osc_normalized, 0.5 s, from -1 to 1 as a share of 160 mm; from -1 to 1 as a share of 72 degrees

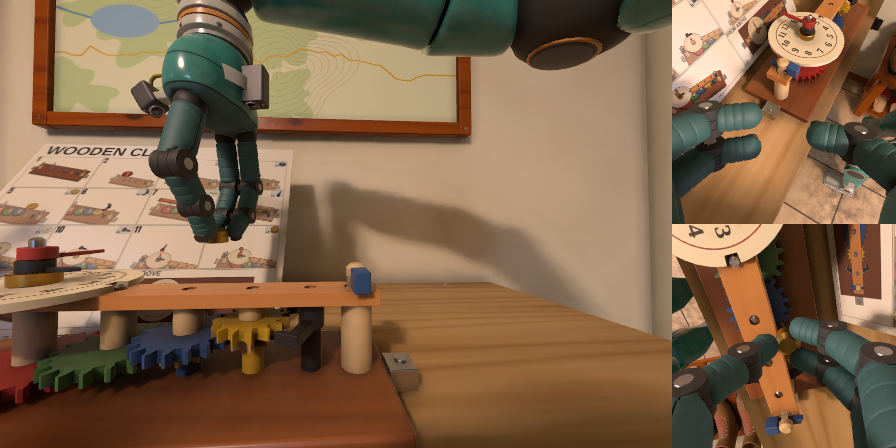R 400 87 126, 0 0 -100, 98 -19 0, 7, tips 0 -12 145, 12 12 147, -12 11 146. L 317 392 166, 37 -73 -57, -89 -45 0, 27, tips 0 23 130, 12 -21 130, -12 -22 131. Base. Camera 197 -6 121, 100 -6 2, -6 -100 0

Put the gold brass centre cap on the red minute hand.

[-0.158, 0.518, 0.114, 0.003, -0.001, 0.127, 1.00, 0.000, 0.000, 0.000, 0.000, 0.000, 0.000, 0.000, 0.000, 0.000, 0.000, 0.000, 0.000, 0.000, 0.000, 0.000, 0.57, 0.000, 0.000, 0.000, 0.000, 0.000, 0.000, 0.000, 0.000, 0.000, 0.000, 0.000, 0.000]
